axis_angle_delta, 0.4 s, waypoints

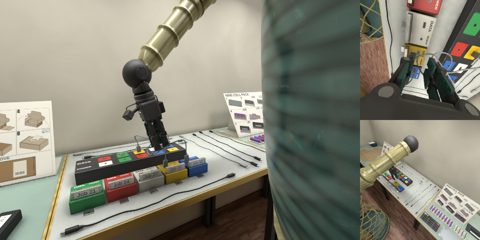R 575 -192 910, -11 -23 -97, 91 -41 0, 30. Base. Camera 153 178 1096, 65 -74 -20, -75 -66 -2

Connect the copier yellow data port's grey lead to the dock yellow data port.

position: 4.8 -7.1 7.0; rotation: 0.35 -0.27 -0.90 30.5
base: 0.0 0.0 0.0
